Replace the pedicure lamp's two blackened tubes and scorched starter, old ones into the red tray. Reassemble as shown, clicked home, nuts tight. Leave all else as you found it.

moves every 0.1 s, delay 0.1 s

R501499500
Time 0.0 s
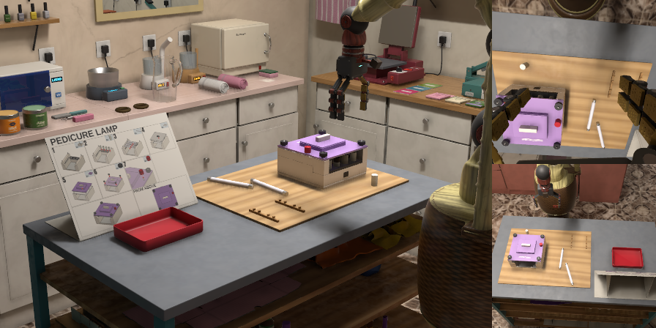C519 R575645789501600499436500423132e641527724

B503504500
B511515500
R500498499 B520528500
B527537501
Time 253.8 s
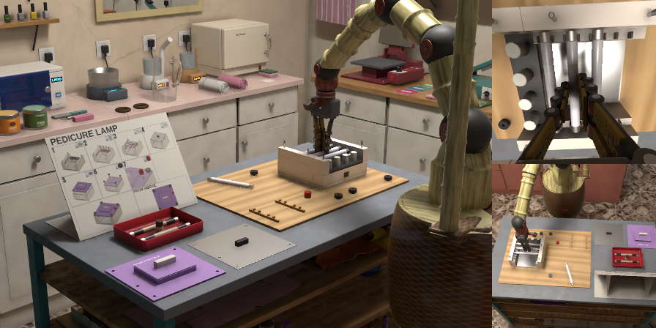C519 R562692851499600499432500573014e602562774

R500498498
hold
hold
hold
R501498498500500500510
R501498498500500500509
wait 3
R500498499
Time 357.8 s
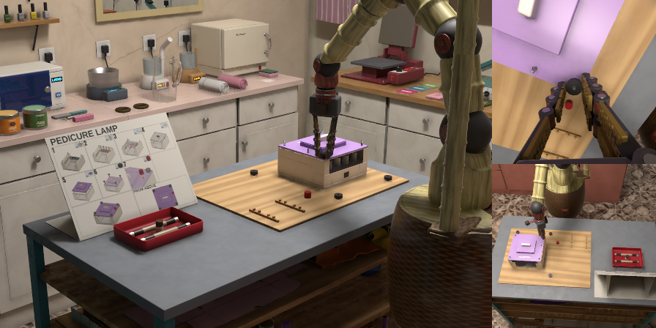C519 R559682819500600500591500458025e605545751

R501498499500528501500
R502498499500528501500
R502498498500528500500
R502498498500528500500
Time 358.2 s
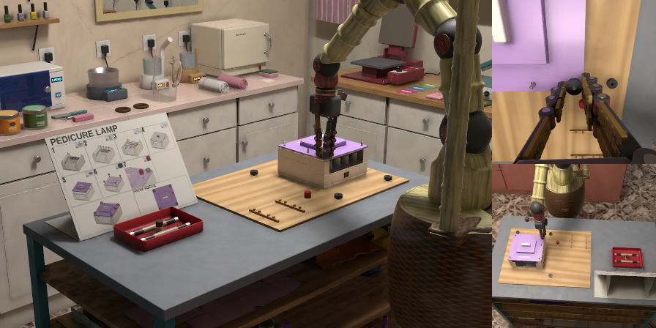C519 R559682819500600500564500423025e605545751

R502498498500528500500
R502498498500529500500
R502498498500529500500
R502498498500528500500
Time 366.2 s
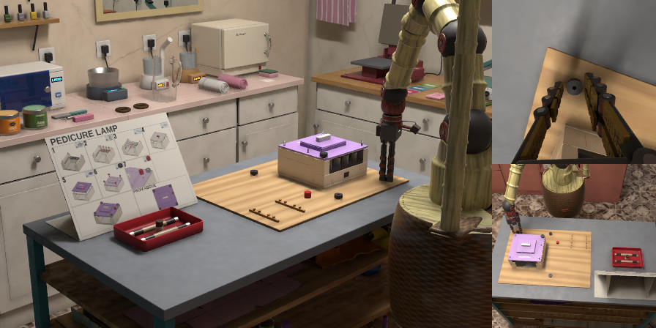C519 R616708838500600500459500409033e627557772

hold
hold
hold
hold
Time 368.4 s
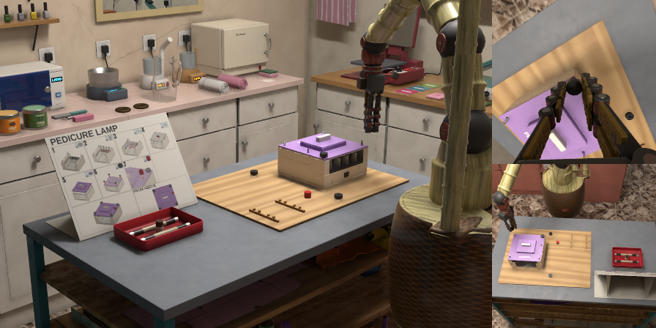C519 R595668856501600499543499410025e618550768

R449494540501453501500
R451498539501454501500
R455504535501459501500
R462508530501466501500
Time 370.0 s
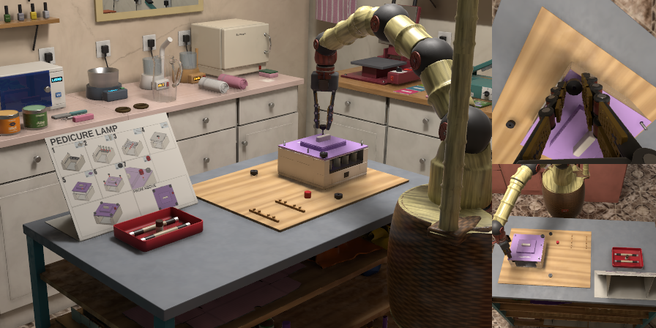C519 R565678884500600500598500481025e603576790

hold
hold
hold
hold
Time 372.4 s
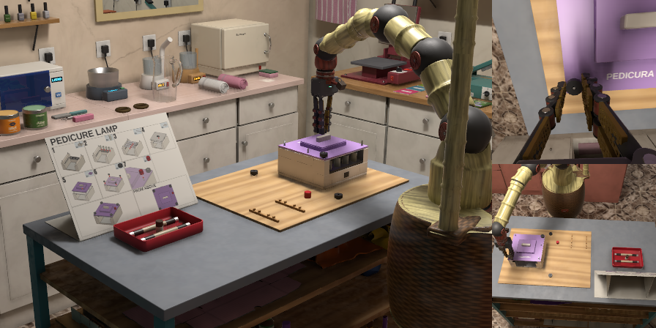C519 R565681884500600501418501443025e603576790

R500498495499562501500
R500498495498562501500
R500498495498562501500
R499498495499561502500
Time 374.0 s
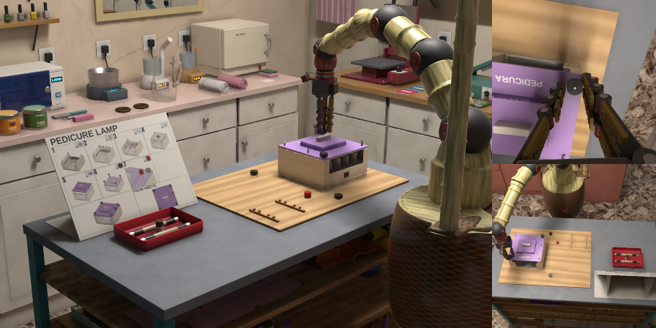C519 R565681884500600500559500581031e602577790

R500498499
hold
hold
hold
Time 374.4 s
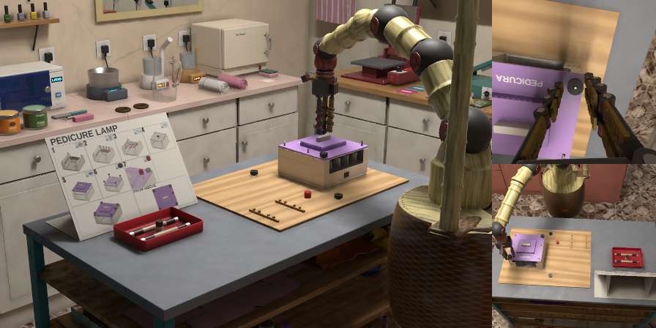C519 R564681884500600500559500581035e602577790

hold
R500498498500488500500
R500498498500474500500
R500498498500458500500
R501498498500447499500
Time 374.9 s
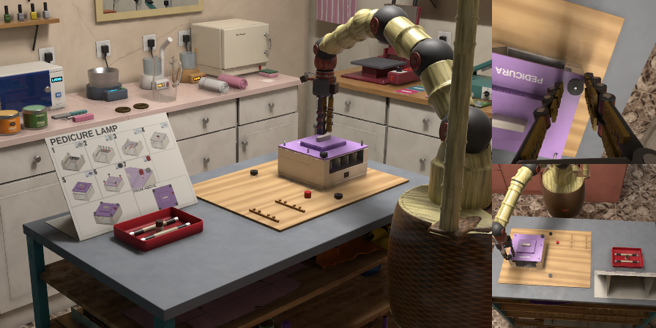C519 R564681884500600500544500590035e602577790

R501498498500441499500
R500498498500439500500
R500499499500439500500
R501499499501439500500
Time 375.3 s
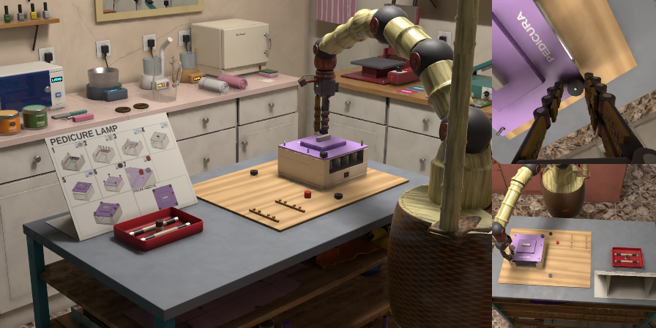C519 R564681884500600499458500591035e602577791

R501499498501439499500
R500498498500439499500
R500497498500439499500
R500498499500439500500
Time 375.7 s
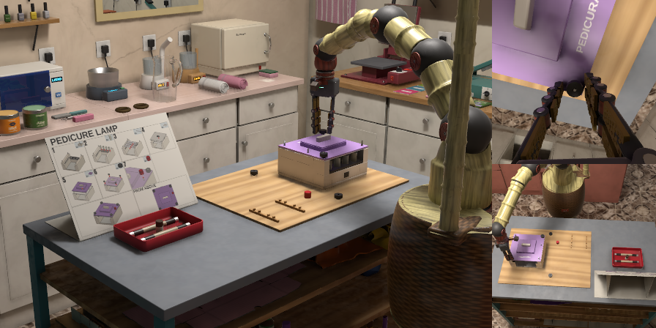C519 R565682884500600500407500538035e602577790

R501499498500439500500
R501499498500439499500
R500498498501439499500
R500498498501439500500
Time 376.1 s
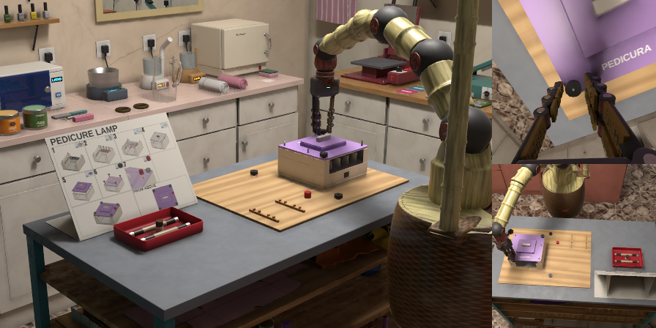C519 R565682884500600500411500454035e602578791

R500498498500439500500
R501498498500439499500
R500498499501439499500
R500498498501439500500
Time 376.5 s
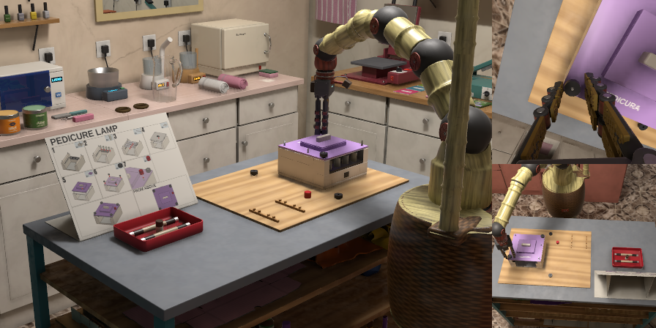C519 R565682884500600500477500403035e602578791

R500498498500439500500
R501498498500439499500
R500498499501440499500
R500498498501441500500
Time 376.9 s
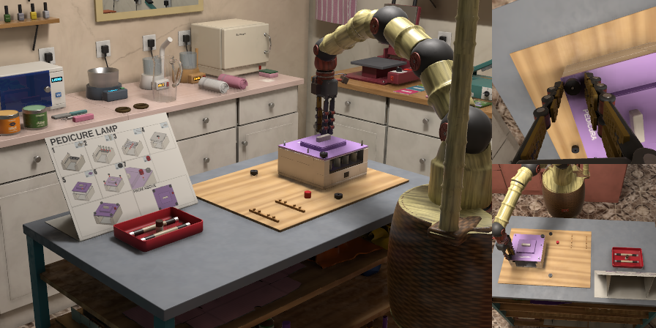C519 R565682884500600500558500419035e602578791

R500498498500451500500
R501498498500464500483
R500498498500480500500
hold
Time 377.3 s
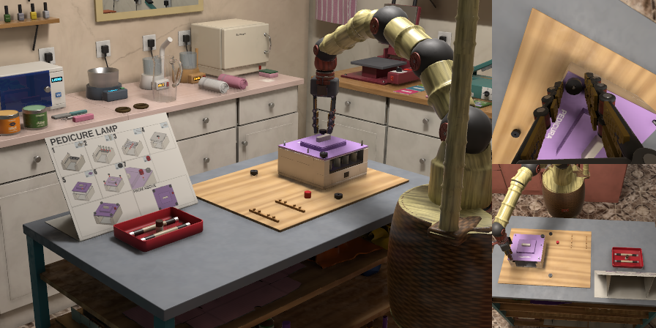C519 R565682884500600500597500475035e602577791

hold
hold
hold
hold
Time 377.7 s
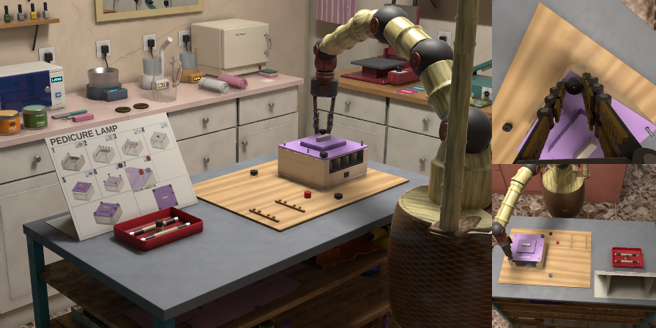C519 R565682883500600500598500481026e602577790

R501498499
R501498499500502500500
R501498499500512500500
R501498499500525500504
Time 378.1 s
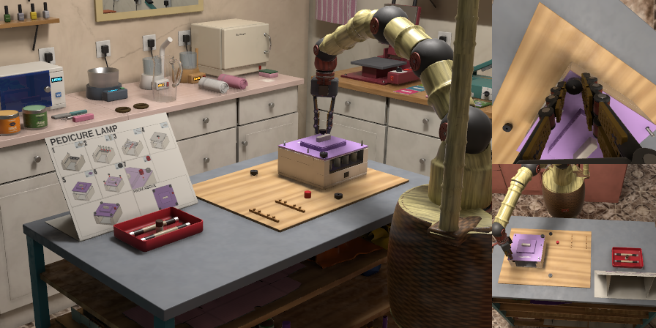C519 R564682883500600500598500479025e602578791

R501498499500541500500
R501498499500553500500
R501498498500560500500
R502498498500562500500
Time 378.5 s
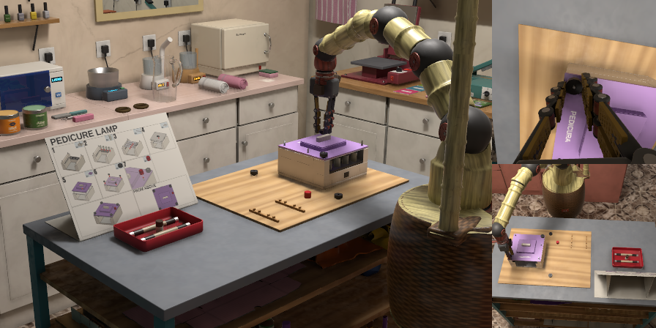C519 R564682884500600500576500435025e602578791

R502498497500562501500
R503498497500562501500
R503498496500562500500
R503498496499562500500
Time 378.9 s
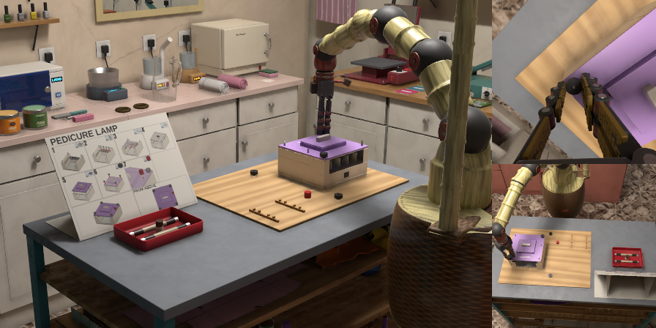C519 R564682884499600501489500401025e602577790

R503498495499561500500
R502498495499561500500
R502498494498562500500
R502498494498562501500
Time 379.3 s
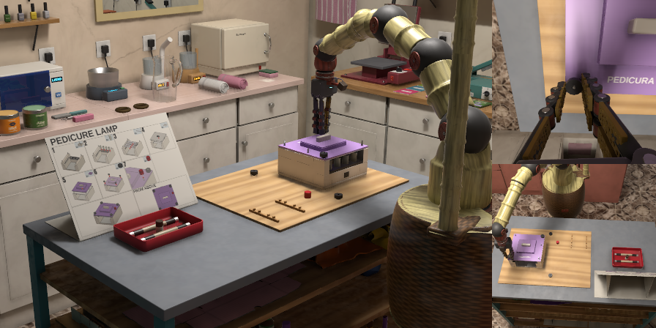C519 R564682885500600501425501434025e602577790

R501498494499562501500
R501498494499562501500
R500498494498561501500
R500498494498561501500
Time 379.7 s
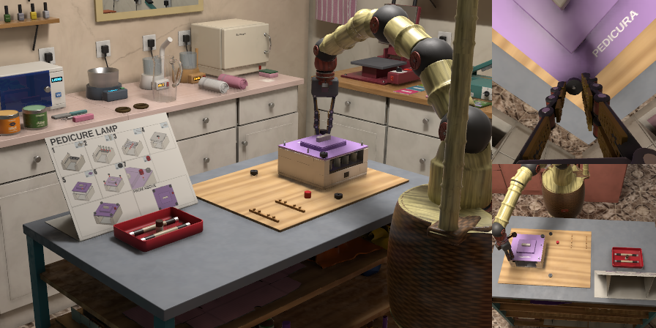C519 R565682885500600502401500515025e602577790

R499498494499562501500
R499498494499562501500
R498498495499561502500
R498497495499561502500
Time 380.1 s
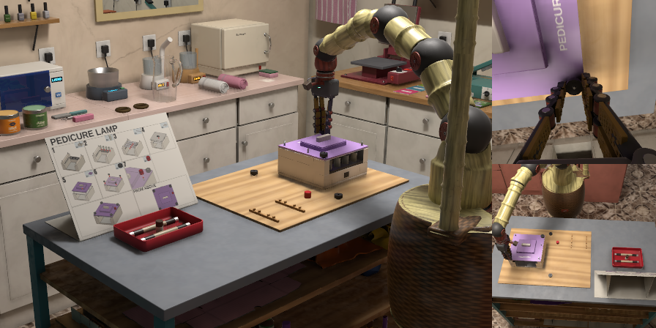C519 R565682884501600501456500590025e602577790

R498497496499562501500
R498497496499560501500
R498497497500550501500
R498497497500537501510
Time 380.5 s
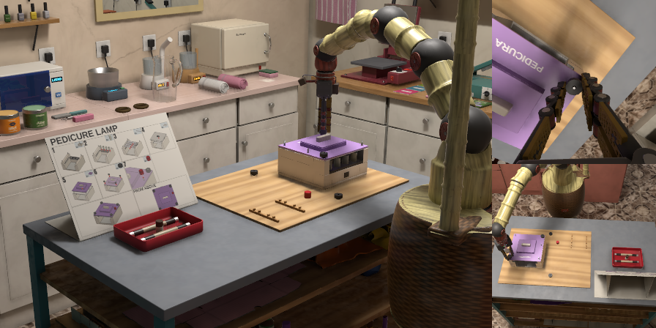C519 R565682884501600500528500596025e602577790

R498497497500520501500
R498497498500508501500
hold
hold
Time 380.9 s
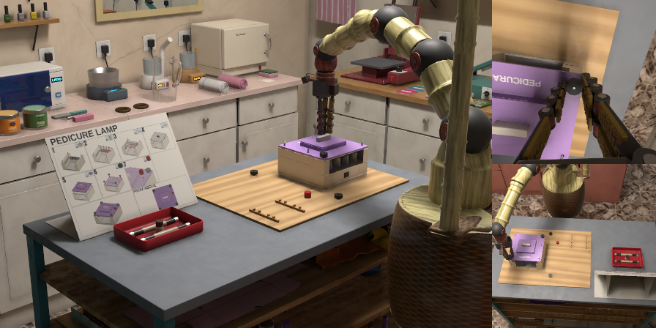C519 R565682884501600500559500581027e602577790

hold
R501499498
hold
hold
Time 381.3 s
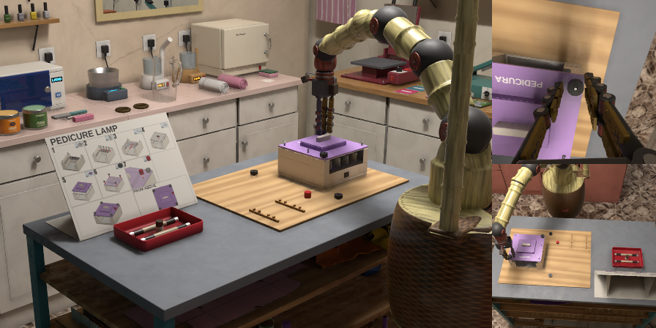C519 R564682884500600500559500581035e602577791

hold
R500498498500488500500
R500498498500474500500
R501498498500458500500
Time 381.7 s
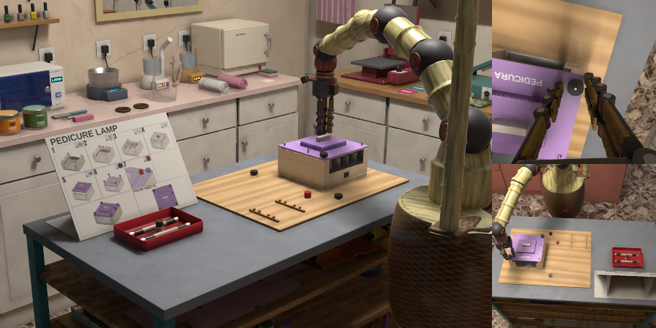C519 R565682884500600500550500587035e602577791

R501497498500447500500
R501497498501440499500
R500498499501439499500
R500498498500439499500
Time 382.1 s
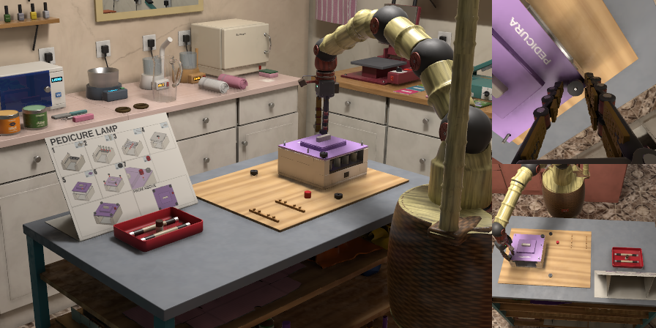C519 R565682884500600500478500598035e602577790

R500498498500439500500
R500498499500439500500
R501498498500439500500
R500497498500439499500
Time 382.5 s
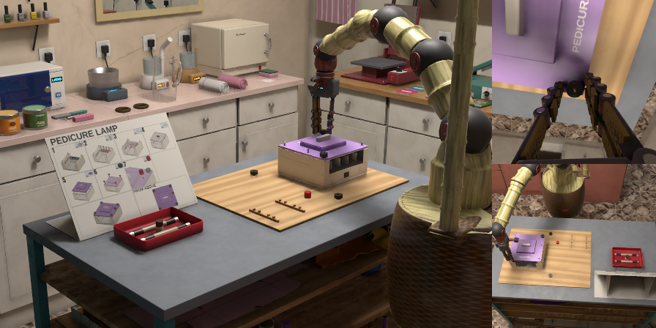C519 R565682884500600500407500537035e602578791

R500498498501439499500
R500498499501439500500
R501498498500439500500
R501497498500439499500
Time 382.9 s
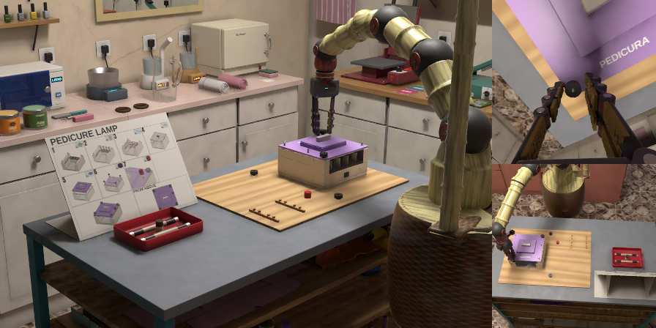C519 R565682884500600500411500454035e602577791

R500498498501439499500
R500498499501439499500
R500498498500439500500
R500498498500439500500
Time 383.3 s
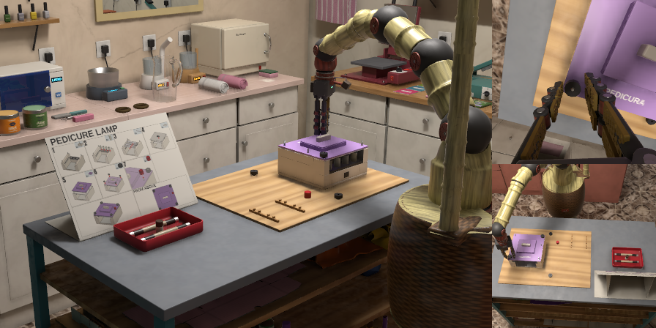C519 R565682884500600500466500406035e602577790

R501498499500439500500
R501498499501439499500
R500497498501440499500
R500498497501440499500
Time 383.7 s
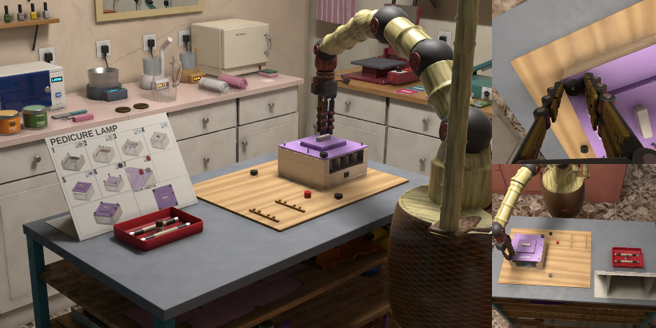C519 R565682884500600500549500413035e602578791

R500498498500441500500
R500498499500450500500
R500498499500464500483
R500498498500480500500
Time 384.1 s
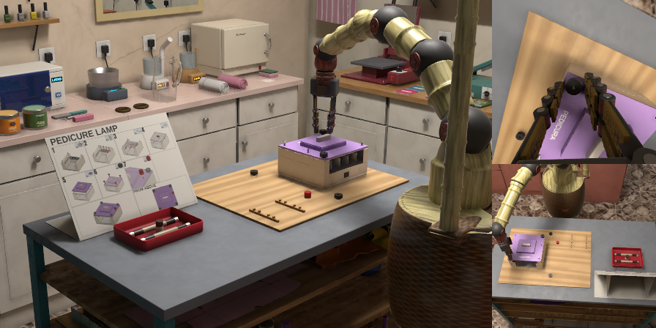C519 R565682884500600500595500470035e602578791

hold
hold
hold
hold
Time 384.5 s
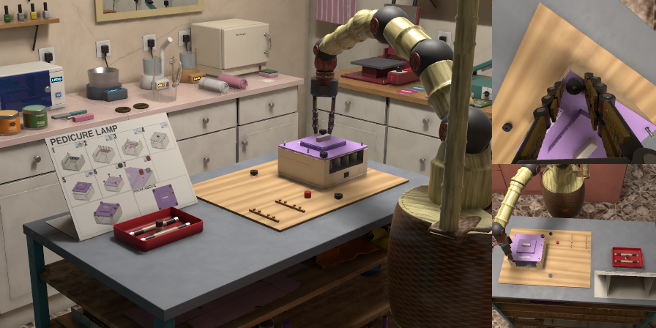C519 R565682884500600499598500481034e602578791

hold
hold
hold
hold
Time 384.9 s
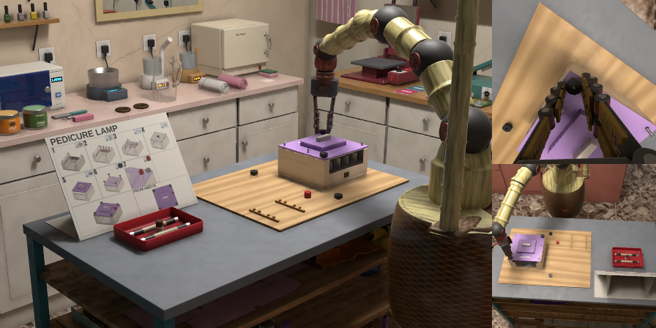C519 R565682884500600499598500481026e602578791

R501498498501502500500
R501498498501512500500
R500498499500525500500
R501498499500541500500
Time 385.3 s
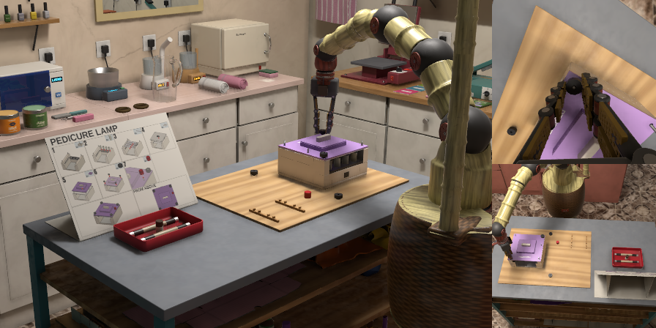C519 R564682884500600500594500465026e602577791

R501498498500553500500
R501498498500559500500
R501498498500561501500
R502498498500561501500
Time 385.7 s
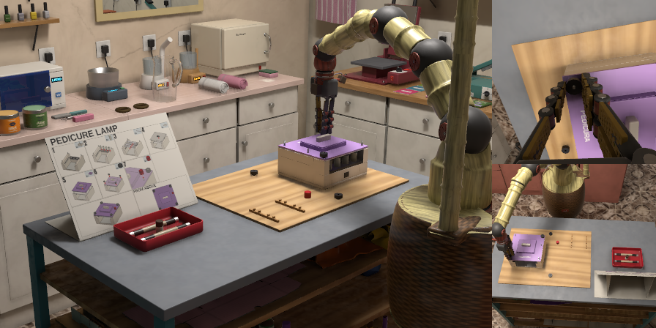C519 R564682884500600500551500414026e602577790

R502498497500561501500
R502498497500562500500
R502498496499562500500
R502498496499561500500
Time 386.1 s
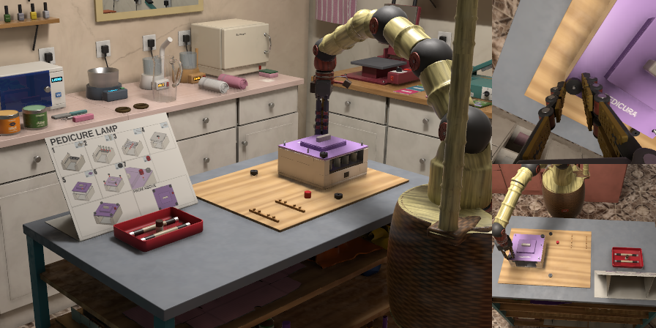C519 R564682884500600501468500405026e602577790

R502498495499561501500
R502498495499561501500
R501498495499561501500
R501498495499561500500
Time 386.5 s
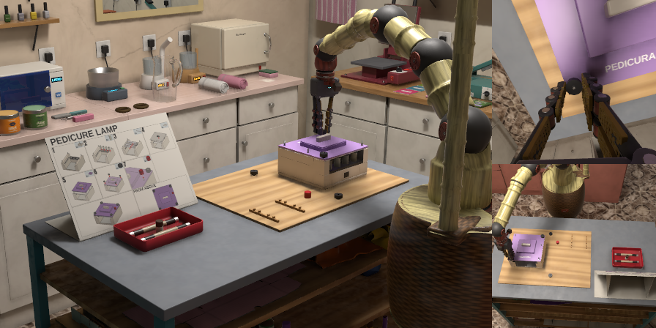C519 R565682885500600501404500472025e602577790

R500498495499561501500
R500498495499561501500
R500498495499561501500
R499498495499561501500
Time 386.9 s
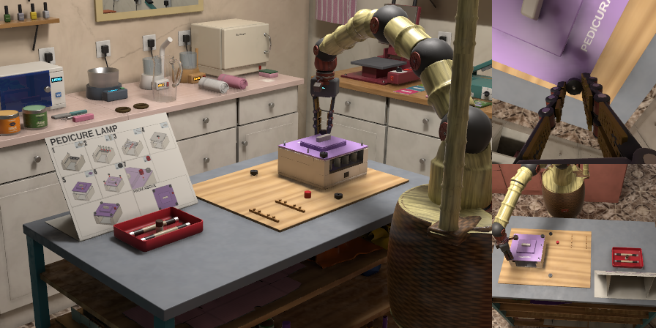C519 R565682884501600501416500554025e602577790

R499498495499561502500
R499498495499562502500
R499498496499562502500
R498498496500561501500
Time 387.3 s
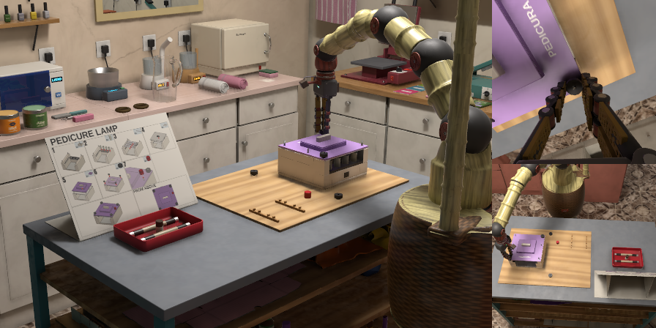C519 R565682884500600500487500599025e602577791

R498498496500559501500
R498498497500549501500
R498498497500536501510
R498498497500520501500
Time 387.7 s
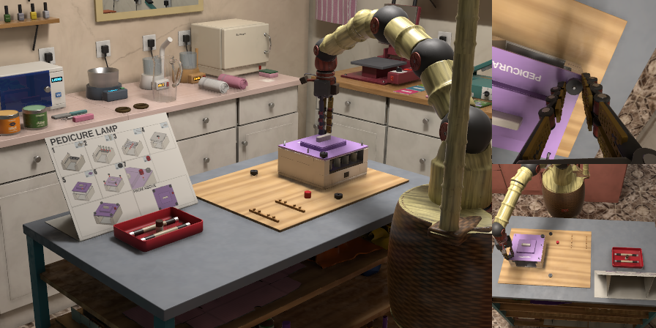C519 R565682884500600500549500587025e602577790

hold
hold
hold
R500498498
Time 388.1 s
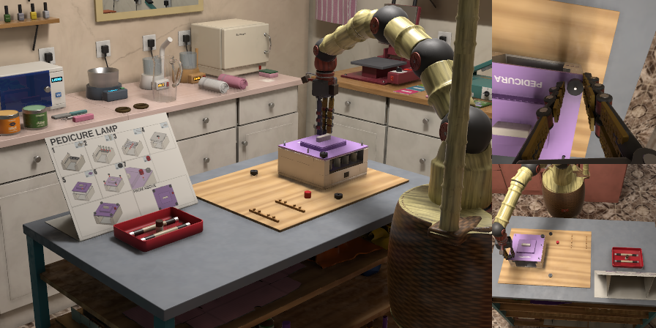C519 R564682883500600500559500581036e602577790

R501498499500500500500
hold
hold
hold
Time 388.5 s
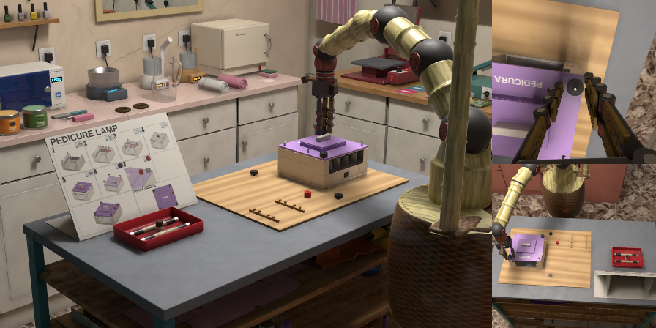C519 R565682884500600500559500581036e602577791

hold
R501497498500488500500
R501497498500474500500
R500498498500458500500
R500498498500447500500
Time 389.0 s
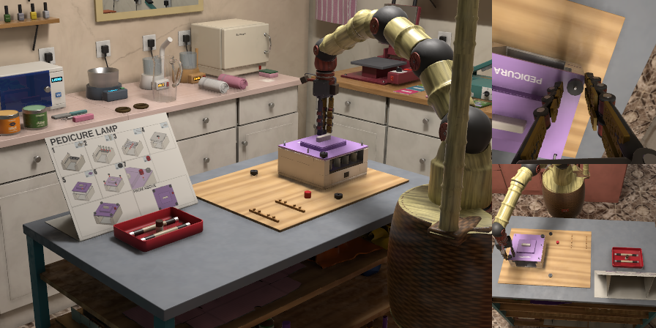C519 R565682884500600500545500589035e602577791

R500498498501441499500
R501498499501439499500
R500498498500439499500
R500498498500439500500
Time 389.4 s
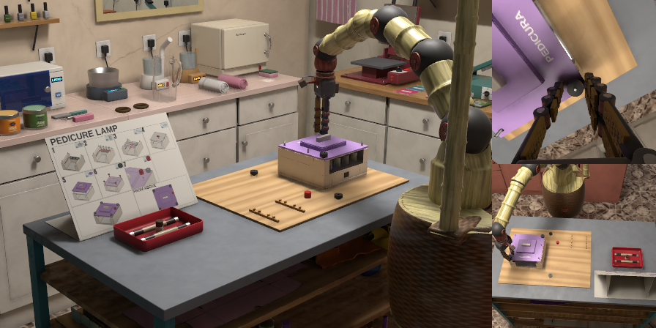C519 R565682884500600500468500595035e602577790

R500498499500439500500
R501498498500439499500
R501497498500439499500
R500498498500439500500
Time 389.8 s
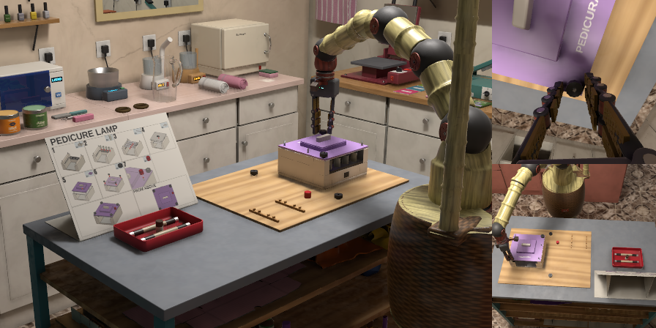C519 R565682884500600500404500528035e602578791

R500498499500439500500
R500498499501439500500
R500498498501439499500
R501498497501439499500
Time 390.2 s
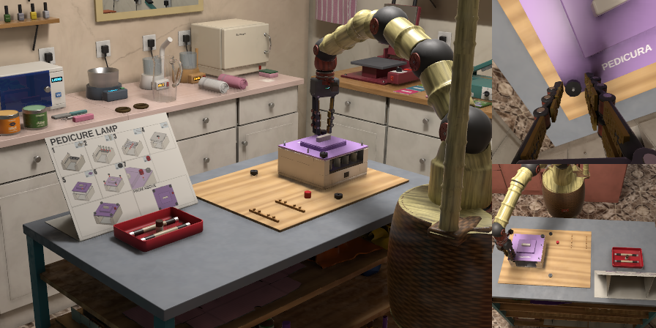C519 R565682884500600500411500454035e602578791

R500498498500439499500
R500497499500439500500
R500498499500439500500
R501498498501439500500
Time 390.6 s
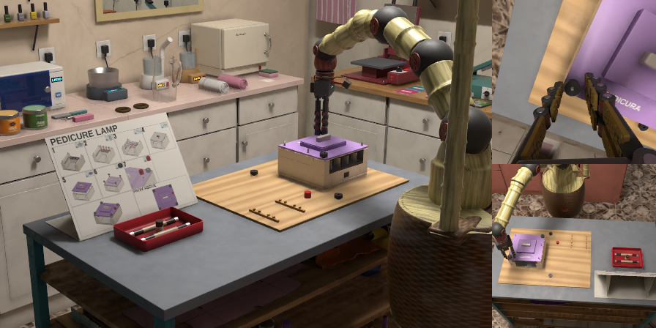C519 R564682884500600500487500401035e602578791

R501498498501439499500
R500497498501439499500
R500497498500439499500
R500498498500441500500
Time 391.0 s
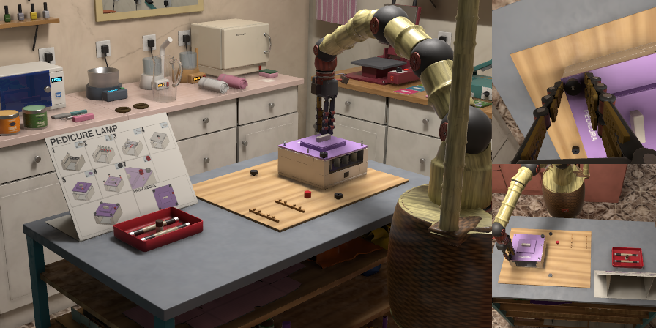C519 R565682884500600500567500425035e602577790

R500498499500451500500
R501498498500464500483
R500498498501480500500
hold
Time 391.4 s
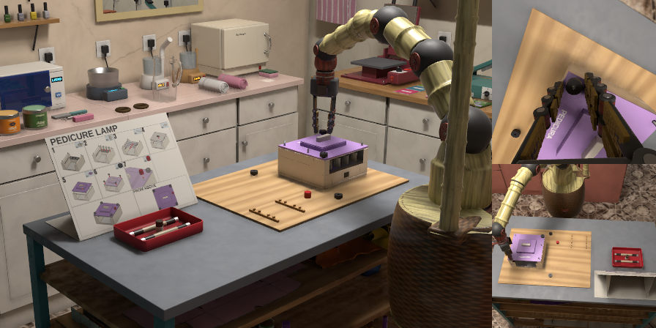C519 R565682884500600500597500475035e602578791

R500498498
hold
hold
hold
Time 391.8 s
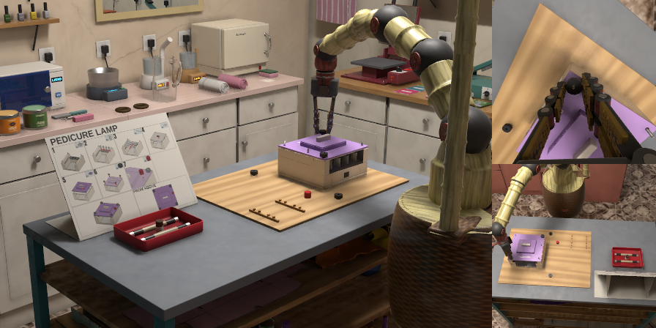C519 R565682884500600500598500481026e602577790

hold
R500498499500502500500
R500498499500512500500
R500498499500525500500
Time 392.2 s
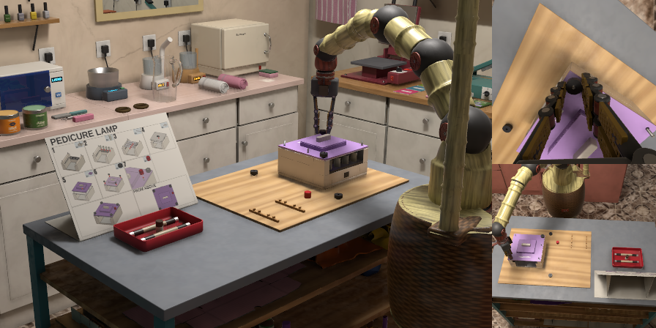C519 R565682884500600500598500480026e602577790

R501498498500541500500
R501498498500553500500
R501498498500559501500
R501498498500561501500
